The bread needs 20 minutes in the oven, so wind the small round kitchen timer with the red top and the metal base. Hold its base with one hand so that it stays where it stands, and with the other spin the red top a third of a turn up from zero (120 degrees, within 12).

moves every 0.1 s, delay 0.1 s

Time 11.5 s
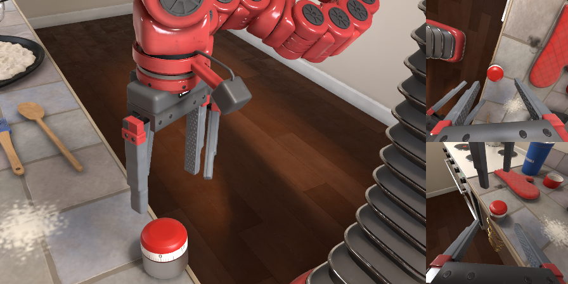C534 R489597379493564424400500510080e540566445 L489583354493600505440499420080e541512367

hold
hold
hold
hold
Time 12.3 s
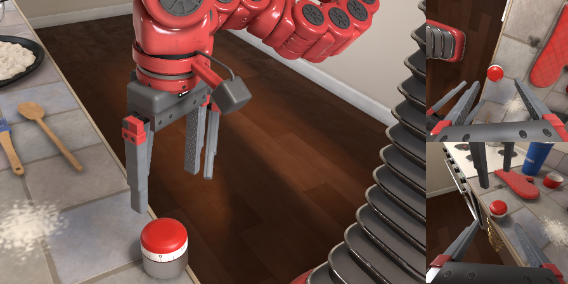C534 R489597379493564424400500510080e540566445 L489583354493600505440499420080e541512367

hold
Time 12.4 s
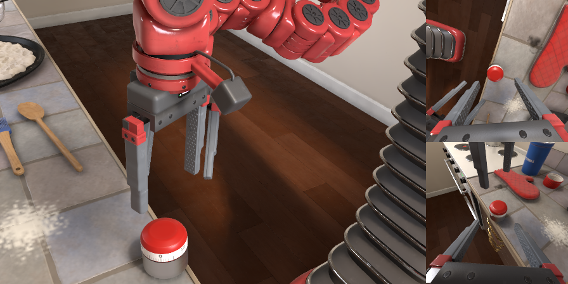C534 R489597379493564424400500510080e540566445 L489583354493600505440499420080e541512367

hold
hold
hold
hold
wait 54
done
